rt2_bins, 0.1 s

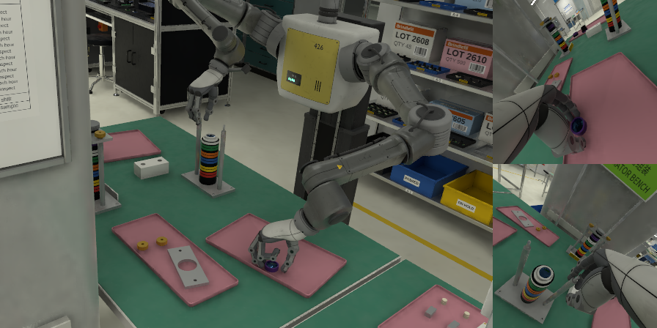R 491 -104 202, 1 1 -100, 100 -7 1, 20, tips 16 37 134, 30 77 137, 7 68 136, -11 44 71. L 681 393 21, 0 -1 -100, -46 89 -1, 39, tips 14 -23 134, 26 -79 135, 7 -79 135, -11 -44 71. Base. Camera 1484 997 755, -67 -61 -43, -70 71 9

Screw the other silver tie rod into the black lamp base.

0 143 132 128 128 128 128 219 128 128 128 128 127 128 128 128 128 128 128 128 128 127 129 128 128 128 157 128 128 128 128 128 128 128 128 128 128 128 128 128 128 128
